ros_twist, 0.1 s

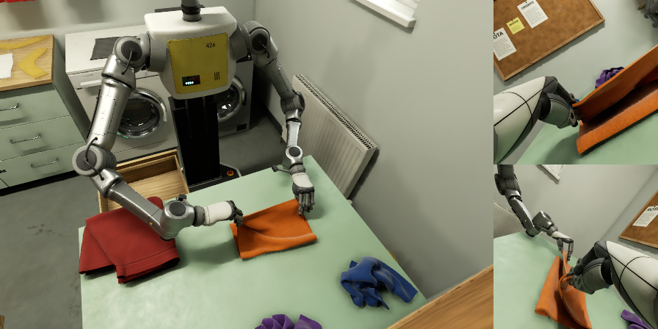R 615 -42 899, 6 50 -86, 13 85 50, 0, tips 18 50 133, 27 58 137, 6 47 131, -11 51 131. L 646 226 841, 64 -16 -75, -75 10 -66, 0, tips 19 -51 133, 27 -60 137, 5 -41 130, -11 -51 132. Base. Camera 1065 -230 1748, -59 29 -75, 39 92 5

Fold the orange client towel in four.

right_twist: {linear: {x: 0.037, y: -0.004, z: 0.042}, angular: {x: -0.02, y: 0.07, z: -0.63}}
right_gripper: {position: 0.000}
right_thumb: {thumb_x: 0.000, thumb_y: 0.000, thumb_z: 0.000}
right_index: {index_x: 0.000, index_y: 0.000, index_z: 0.000}
right_middle: {middle_x: 0.000, middle_y: 0.000, middle_z: 0.000}
right_ring: {ring_x: 0.000, ring_y: 0.000, ring_z: 0.000}
left_twist: {linear: {x: 0.017, y: -0.001, z: 0.066}, angular: {x: 0.01, y: 0.12, z: -0.05}}
left_gripper: {position: 0.000}
left_thumb: {thumb_x: 0.000, thumb_y: 0.000, thumb_z: 0.000}
left_index: {index_x: 0.000, index_y: 0.000, index_z: 0.000}
left_middle: {middle_x: 0.000, middle_y: 0.000, middle_z: 0.000}
left_ring: {ring_x: 0.000, ring_y: 0.000, ring_z: 0.000}
cmd_vel: {linear: {x: 0.000, y: 0.000}, angular: {z: 0.00}}
